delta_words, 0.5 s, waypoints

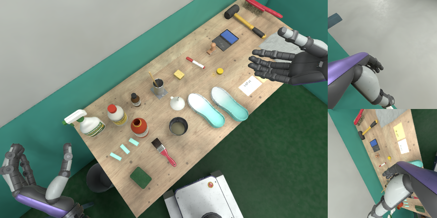R 379 566 458, -93 -7 37, 4 96 28, 168, tips 26 -19 216, 37 182 218, 7 183 219, -22 184 213, -49 181 180. L -449 658 88, -5 -10 99, 93 37 8, 130, tips 26 -4 218, 37 -160 219, 7 -160 219, -22 -161 213, -48 -162 189. Camera 996, -2 94 35, 100 2 0

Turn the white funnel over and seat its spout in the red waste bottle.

R right 64 down 49 near 18 tipnear 27 cw 4 tipleft 17t500500500i500500500m500500500r500500500l500500500 L right 0 tipaway 0 open 1t500500500i500500500m500500500r500500500l500498499
